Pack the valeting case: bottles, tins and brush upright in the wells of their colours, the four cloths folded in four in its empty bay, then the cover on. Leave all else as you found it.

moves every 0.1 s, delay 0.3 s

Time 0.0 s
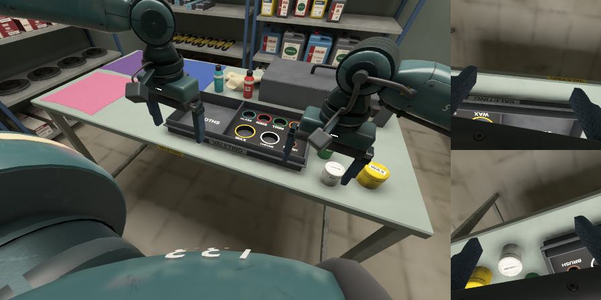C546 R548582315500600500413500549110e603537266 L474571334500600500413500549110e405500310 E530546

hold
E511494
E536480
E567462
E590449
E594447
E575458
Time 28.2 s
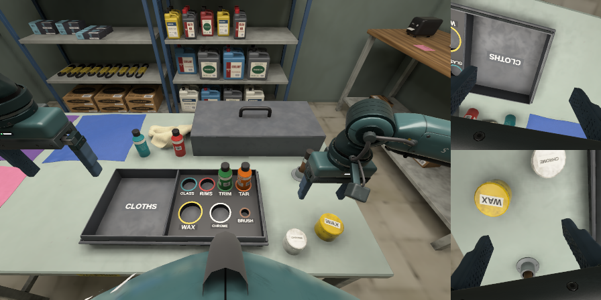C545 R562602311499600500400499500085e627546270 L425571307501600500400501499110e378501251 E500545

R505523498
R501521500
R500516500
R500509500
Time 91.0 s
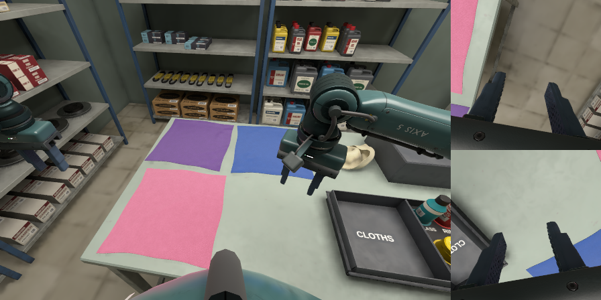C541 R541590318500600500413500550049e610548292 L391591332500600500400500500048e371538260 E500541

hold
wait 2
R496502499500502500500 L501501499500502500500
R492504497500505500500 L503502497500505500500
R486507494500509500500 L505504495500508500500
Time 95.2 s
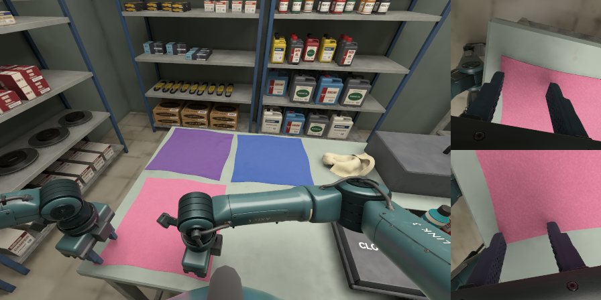C540 R488631298500600500514500599049e562576303 L423630305500600500514500599051e371548258 E500540

R500504499 L500504502
R500508498 L500508503500501500500
R501509499 L500509503
R500508499 L500508502
R500507499 L500506501
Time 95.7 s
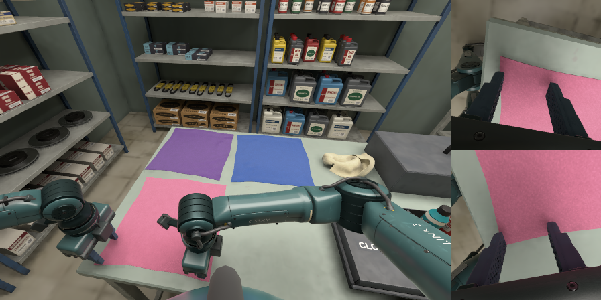C540 R488633297500600500514500599049e562577303 L423632306500600500514500599051e371549259 E500540

R500505500499501501500 L500505500
R500504500 L500504500
R500504500500500500500 L500504500499500500497
hold
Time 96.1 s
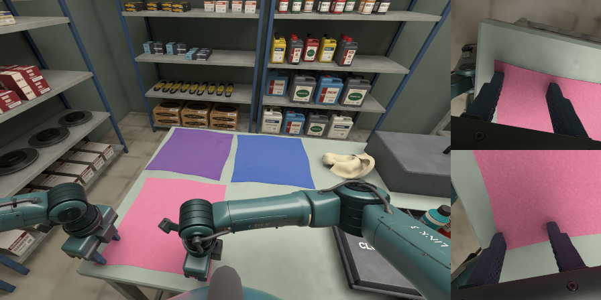C540 R488636297500600500514500599049e563578302 L423635307500600500514500599051e372550261 E500540

hold
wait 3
R500503500500500500494 L499503499500500500496
R500502500 L499502499500500500493
R500502500500500500493
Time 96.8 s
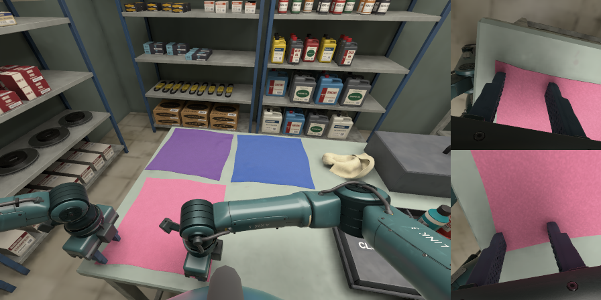C540 R488636297500600500514500599049e563578302 L423635307500600500514500599048e372550261 E500540

R501502500500500500494 L500502500500500500497
hold
hold
R500502500500500499495 L500502500500500499494
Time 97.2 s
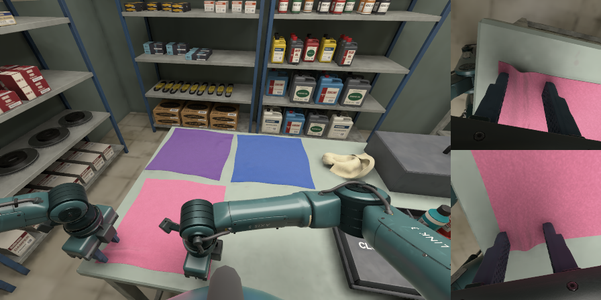C540 R488636297499600500514500599038e563578302 L423635307500600500515500599038e371550261 E500540

hold
hold
hold
R501502500500500500494 L499502499500500500494
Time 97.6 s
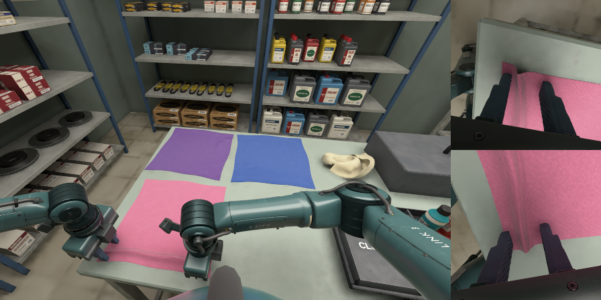C540 R488636297500600500514500599033e562578302 L423635307501600500515500599032e371550261 E500540

hold
hold
L500502500
R500502500500500500494 L500502500500500500495
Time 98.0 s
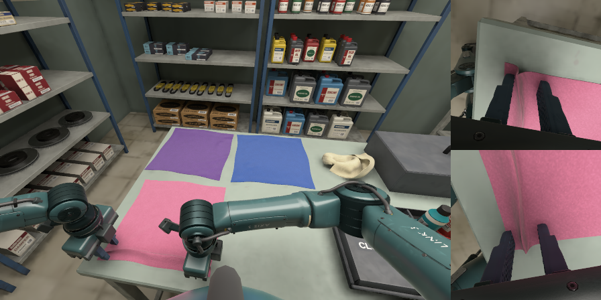C540 R488636297500600500514500599027e563578302 L423635307501600500515500599026e371550260 E500540

hold
hold
hold
R501502501499500500495 L500502500500500500494
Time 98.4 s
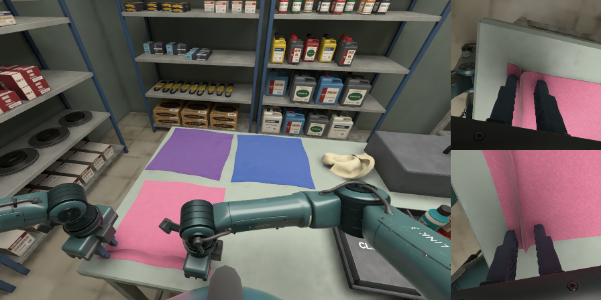C540 R488636297499600500514500599021e563578302 L423635307501600500515500599022e371550260 E500540

hold
R500502500500500499500
hold
hold
hold
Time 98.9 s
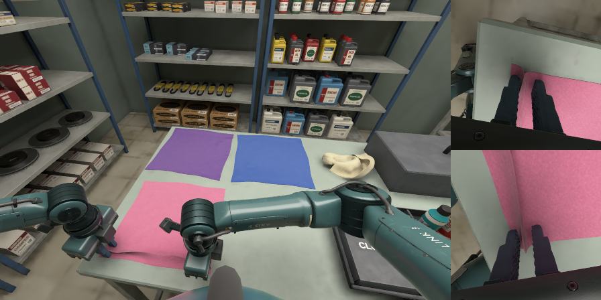C540 R488636297500600500514500599016e563578302 L423635307500600500515500599016e371550261 E500540

R501502500500500500494 L499502500500499500494
hold
hold
hold
R500502500500500500497 L500502499499500500497
